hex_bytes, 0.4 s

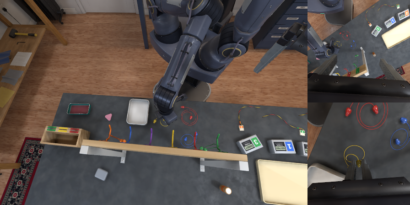R 11 706 190, 0 100 -8, 55 -7 -83, 13. L 233 249 126, 0 100 0, 74 0 -67, 110. Camera 1570, -6 93 36, 100 6 0

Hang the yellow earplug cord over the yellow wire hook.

74880850E5EA7D699EEB0800800800800800800000
